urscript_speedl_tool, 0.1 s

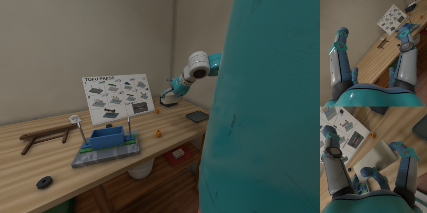R 66 165 532, -31 69 65, 29 72 -63, 59, tips 0 -90 114, 52 0 123, 0 -17 79, -60 0 122. L -391 -29 -234, -11 7 99, 99 -5 11, 126, tips 0 73 123, 73 0 123, 0 -73 123, -73 0 123. Base. Head -60 23. Camera 361, 0 40 92, 100 0 0

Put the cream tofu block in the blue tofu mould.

speedl(in_tool([-0.228, -0.034, -0.071, 0.02, 0.10, 0.08]), a=5) # right
rq_move(136) # right
set_thumb([0.000, 0.000, 0.000]) # right
set_index([0.000, 0.000, 0.000]) # right
set_middle([0.000, 0.000, 0.000]) # right
set_ring([0.000, 0.000, 0.000]) # right
speedl(in_tool([0.000, 0.000, 0.000, 0.00, 0.00, 0.00]), a=5) # left
rq_move(0) # left
set_thumb([0.000, 0.000, 0.000]) # left
set_index([0.000, 0.000, 0.000]) # left
set_middle([0.000, 0.000, 0.000]) # left
set_ring([0.000, 0.000, 0.000]) # left
set_base([0.000, 0.000, 0.00])
set_head([0.00, 0.00])
